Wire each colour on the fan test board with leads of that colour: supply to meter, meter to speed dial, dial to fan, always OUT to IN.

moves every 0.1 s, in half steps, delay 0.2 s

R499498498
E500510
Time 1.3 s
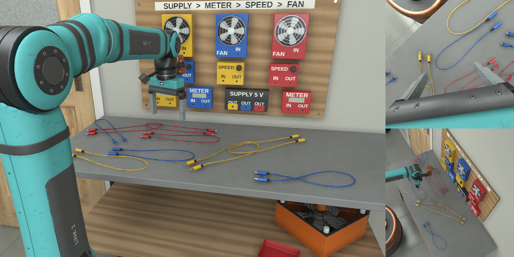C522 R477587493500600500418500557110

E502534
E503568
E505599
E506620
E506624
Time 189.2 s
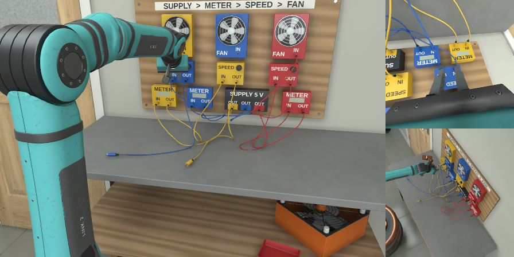C522 R479568546496565576400500495024

R418552416498432502500
R418554417500432502500
R418556419500432502500
R418558419497432501500
R418558420497432501500
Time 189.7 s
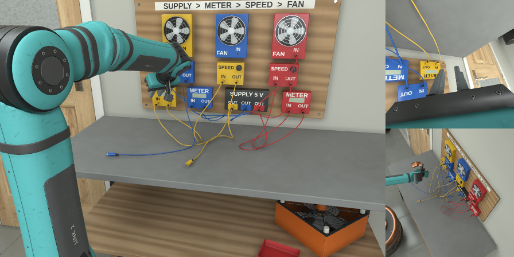C522 R460579527459565564416501445024

R420558419498432499500
R420560420497432500500
R424562421497432500500
R428568424497436500500
R437570432498442501500
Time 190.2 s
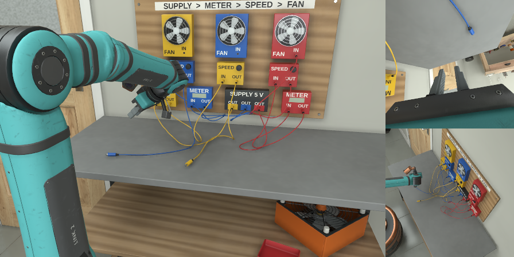C522 R442593509433566535455501411024

R453568449498456501500
R470560468498472501500
R485538484498486501500
hold
R499502496
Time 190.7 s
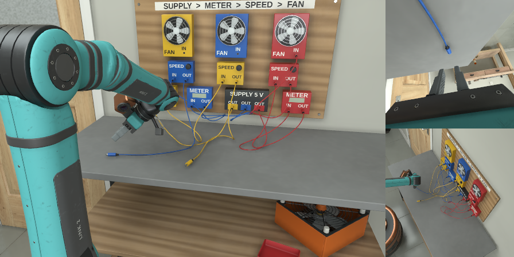C522 R429608496425566506492501400024

hold
hold
R496512499
R489524499499498498500
R485538500
R485542500500496500500
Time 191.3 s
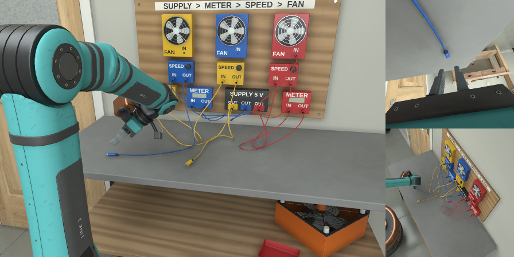C522 R428611495424565504495500400024

R489542499
R495538497
R499528498
R499518498
hold
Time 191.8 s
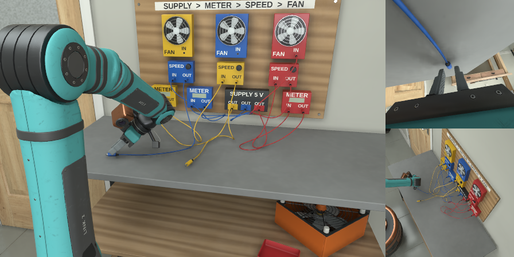C522 R426620496424566502497500400024

hold
R499500498499500498476
hold
hold
hold
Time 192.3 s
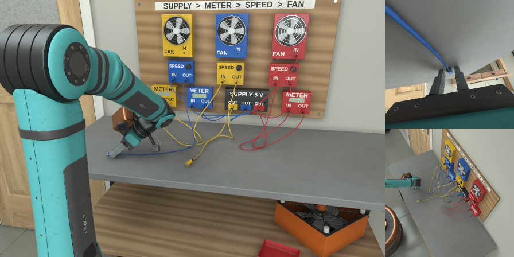C522 R426623496425566503496500400023

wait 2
R510472499500502500500
R524444504500508500500
R550416515502518499500
R572406527502530499500
R595404540502542499500
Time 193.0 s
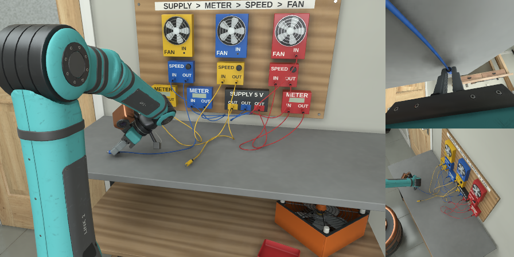C522 R427619496425566504495500400011

R609408550500550500500
R619414555500556500500
R622418557502558499500
R623418556502560499500
R625418557502560499500
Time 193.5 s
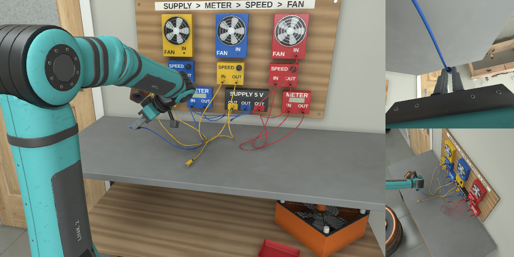C522 R449599506430566527464499407011

R627420556503560500500
R628420556503560500500
R628420553503560499500
R628418553501560498500
R630420553501560498500
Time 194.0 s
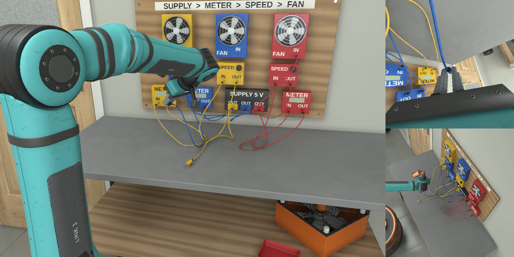C522 R477581519449566555426499433011

R630420552501560498500
R632420551502560499500
R630418550502560498500
R630420554502560498500
R627424558502558498500
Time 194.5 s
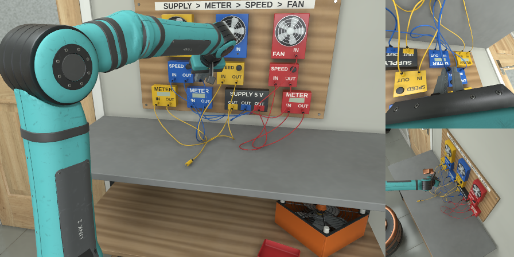C522 R507563530479566572404499473011

R616436566502552498500
R601450573501544498500
R572472573501530497500
R546488566501516497500
R522498543
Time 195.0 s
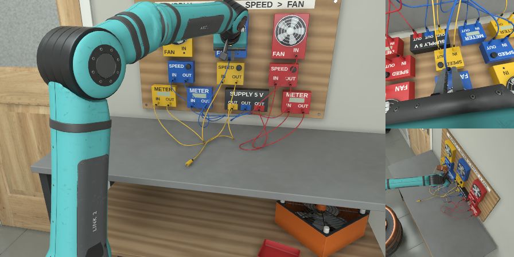C522 R535547544510567574401499514011

R507498519502502499500
hold
hold
hold
hold
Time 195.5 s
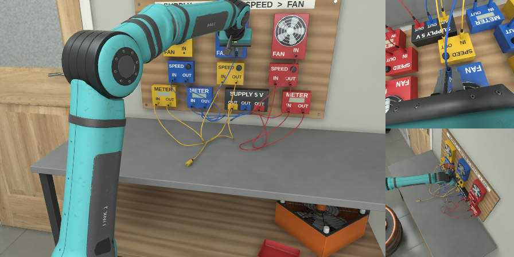C522 R541546553516566573402500522011

hold
hold
R497498499
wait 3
R503498501
R504498505
R505500506
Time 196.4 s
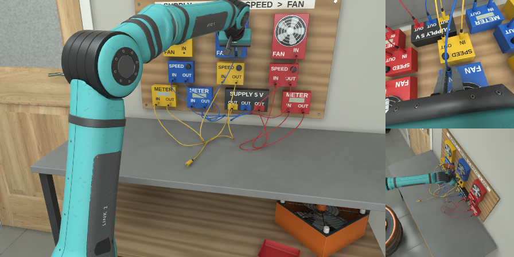C522 R541546553516566573402500522011

R504498507
R503498510
R502496513
R501498515
R502496517
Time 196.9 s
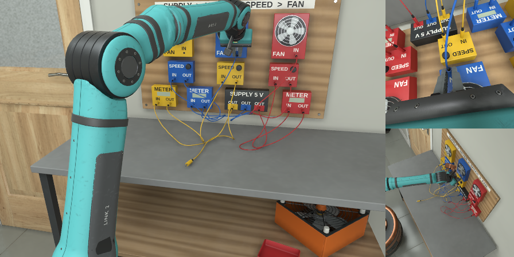C522 R542547555516566573402500522011

R503496519
R503496521
R504498518
hold
R503500514
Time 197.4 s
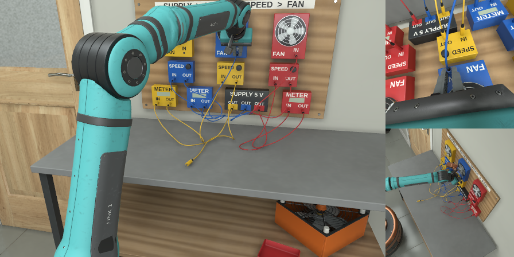C522 R542546558516567572402500521011

hold
hold
R503500514
R503500514504502498500
R503500514
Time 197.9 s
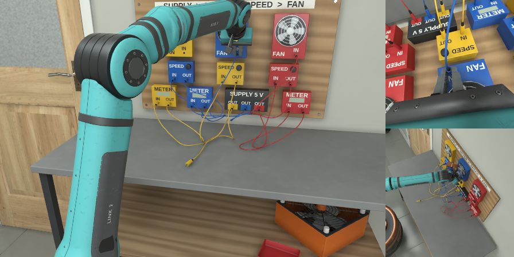C522 R542546559516567573402500521011

hold
hold
R500500504
R498500496
R497500495
R497500495
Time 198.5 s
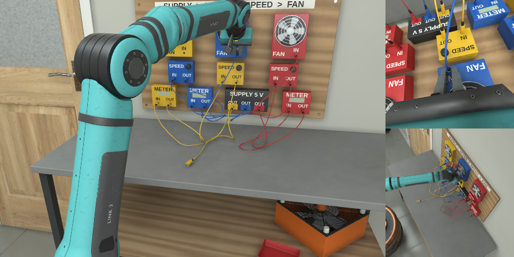C522 R542546559517567573402500522011

hold
hold
R498496496500500500500
hold
hold
hold
R498496496
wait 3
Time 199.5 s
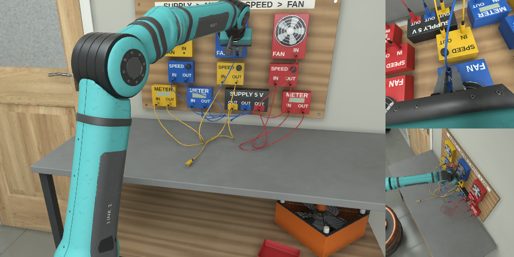C522 R542546559517565574403501522011

R498496496500500500510
R498496496500500500504
R498494492
R494480474498500501500
R488464450496500502500
R482454420492502502500
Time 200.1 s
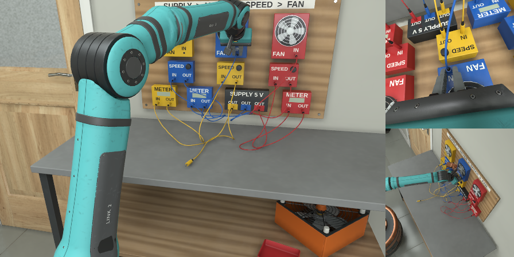C522 R542546558517565574403501522015

R479464396485506505500
R477502379471512508500
R473540372459518513509
R469572373449522515500
R464588379445522518500
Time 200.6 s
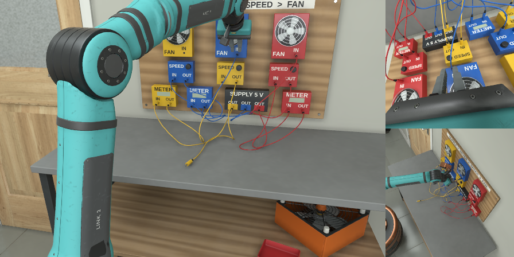C522 R538541538518574564404500527015

R458598387445522520500
R452602394446522523500
R445606402448522525500
R438608410448522526500
R431610417449522527500
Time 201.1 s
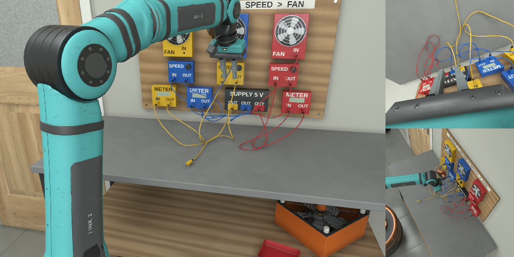C522 R529562512513595527410500543024

R426608422449520530500
R422606425449518533500
R420602430447516535500
R420594434445514538500
R424582440445512540500
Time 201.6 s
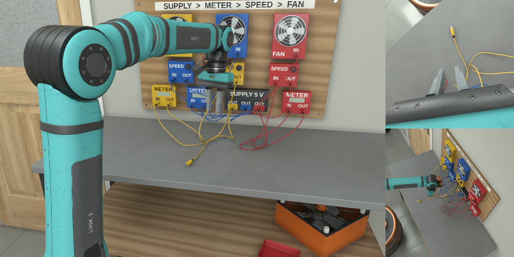C522 R513587494492599488417500556024

R430574446450508539500
R440568455456506536500
R457562467466504527500
R474554480479502518500
R487534490
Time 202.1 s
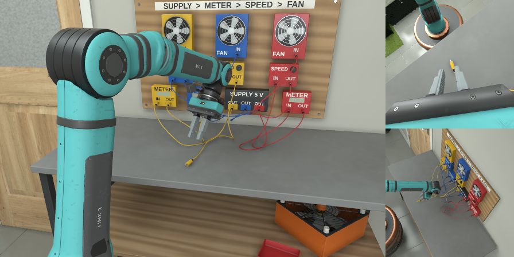C522 R498605482464581454422500562024

R494514496497500503500
hold
hold
hold
hold
R495518493
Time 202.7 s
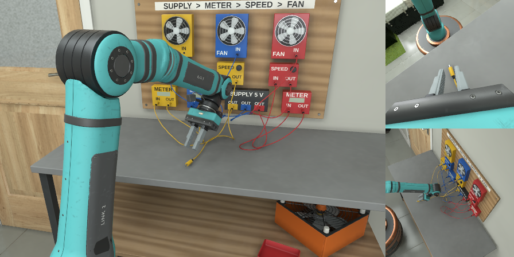C522 R495611480459576449422500563024

R490538487500498500500
R490552487
R492552492
R496542495
R499528498
R499514498
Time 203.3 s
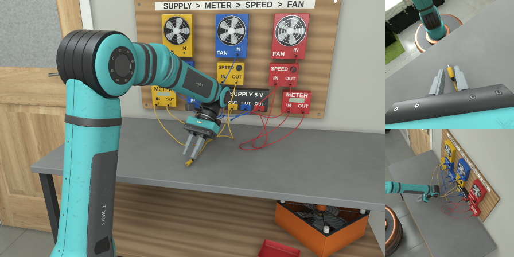C522 R494619478459576449422500562024

hold
hold
R499498498500500500476
hold
hold
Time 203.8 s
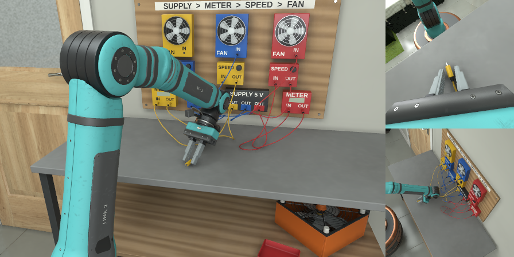C522 R494623478459576449422500562024

hold
hold
hold
R501470502500504500500
R499440509499510498500
R493406514496526495500
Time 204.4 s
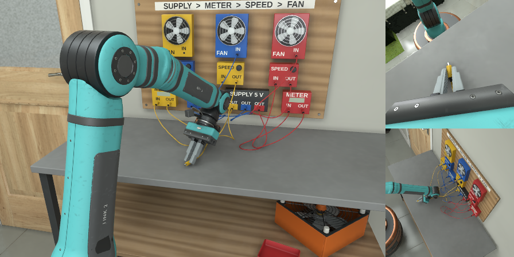C522 R494623478459576449422500562012

R486392517492540492500
R479390521489554490500
R475398525485562490500
R473410529483566492500
R473418532484566495500
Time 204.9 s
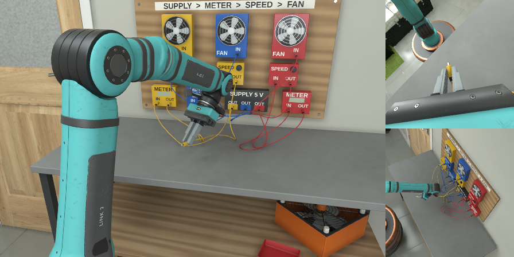C522 R492604482452576456438506578012

R476424536483566496500
R479428541483566497500
R481432547483566499500
R484436553483566500500
R485438559482566503500
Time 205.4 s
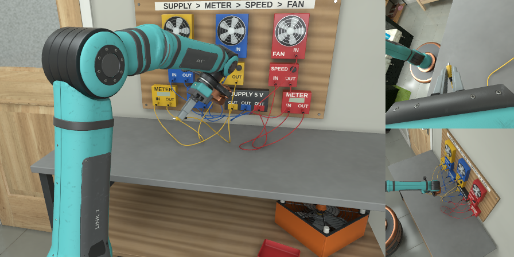C522 R486586490438574475485521597012

R488442563482566504500
R488444566484566507500
R491446569485566508500
R493446570486566509500
R496448574487566510500
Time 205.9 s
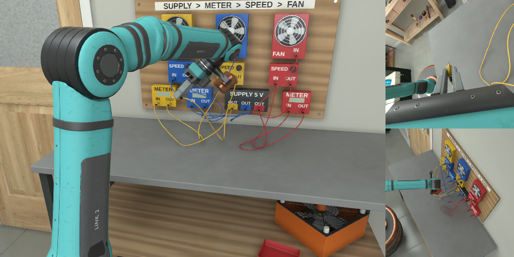C522 R483572504430571499534534588012

R497450576487566511500
R497452578489566515500
R500452581492568515500
R502454582493568516500
R503454583495566516500
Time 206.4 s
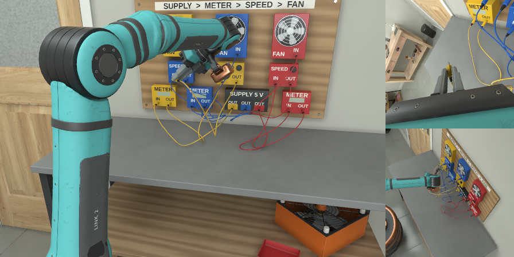C522 R483561521431567528569547555012

R504454585496566517500
R507456589498566517500
R510458594499566517500
R514466604500562516500
R518474608501554513500
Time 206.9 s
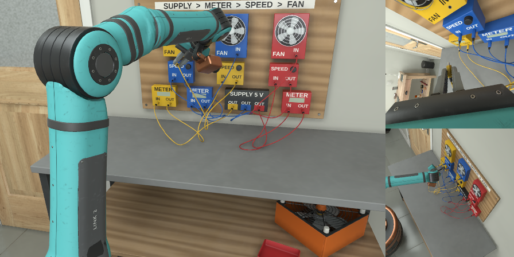C522 R484551541445561558579559513012

R517488597502538510500
R514498575504522505500
R509502544
hold
hold
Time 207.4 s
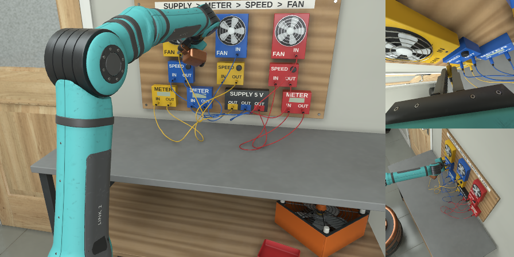C522 R487547563464556575572567484012

hold
hold
hold
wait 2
R501498506
R503498514498500499500
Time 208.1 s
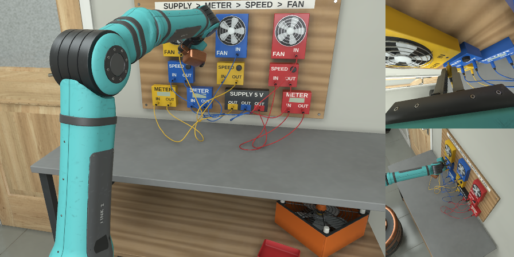C522 R488547566465556575572567484012

R503498518
R504496517
R502496515
R504498517
R505498519
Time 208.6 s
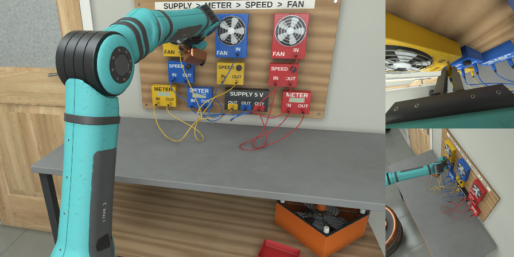C522 R488547569465557575573567483012

R505500519
R504500517
hold
hold
hold
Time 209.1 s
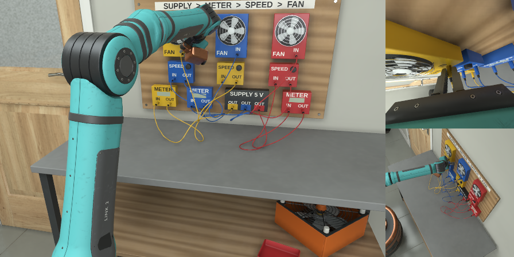C522 R489547571464557574573567484012

hold
R501500503
R499500494
hold
hold
hold
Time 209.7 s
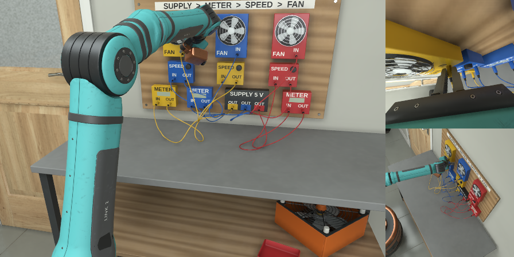C522 R489547571465556575573567484012

R499496497500500500500
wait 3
R500496496500500500510
R500496496500500500504
hold
R506488483
R513476463
